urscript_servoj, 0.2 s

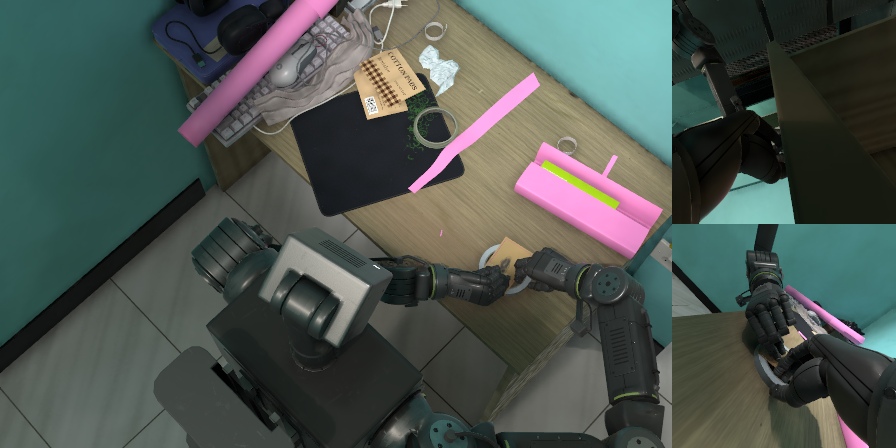R joints 62 46 -78 91 121 -58 -74, 469 -95 766, -5 27 -96, -16 95 27, 10, tips 13 27 104, 20 49 105, 5 49 105, -9 34 51, -18 34 47. L joints 10 23 -55 119 -17 -32 -30, 442 -54 769, 93 -8 -37, 1 98 -19, 4, tips 9 -28 104, 13 -53 105, 5 -36 61, -8 -34 54, -18 -33 49. Torso joints 604. Camera -138 -296 2359, 25 31 -92, 71 -70 -4
servoj([1.0835, 0.8048, -1.3581, 1.5881, 2.1195, -1.0119, -1.2971]) # right
rq_move(225) # right
set_thumb([0.013, 0.027, 0.104]) # right
set_index([0.020, 0.049, 0.105]) # right
set_middle([0.005, 0.049, 0.105]) # right
set_ring([-0.009, 0.034, 0.051]) # right
set_little([-0.018, 0.034, 0.047]) # right
servoj([0.1749, 0.3966, -0.9643, 2.0811, -0.2998, -0.5579, -0.5175]) # left
rq_move(242) # left
set_thumb([0.009, -0.028, 0.104]) # left
set_index([0.013, -0.053, 0.105]) # left
set_middle([0.005, -0.036, 0.061]) # left
set_ring([-0.008, -0.034, 0.054]) # left
set_little([-0.018, -0.033, 0.049]) # left
set_torso([0.604])

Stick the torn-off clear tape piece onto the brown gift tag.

servoj([1.0835, 0.8042, -1.3583, 1.5871, 2.1196, -1.0124, -1.2973]) # right
rq_move(255) # right
set_thumb([0.013, 0.032, 0.103]) # right
set_index([0.019, 0.047, 0.105]) # right
set_middle([0.005, 0.047, 0.104]) # right
servoj([0.1764, 0.3937, -0.9649, 2.0769, -0.2992, -0.5579, -0.5172]) # left
rq_move(235) # left
set_thumb([0.012, -0.025, 0.104]) # left
set_index([0.013, -0.055, 0.105]) # left
set_ring([-0.008, -0.034, 0.055]) # left
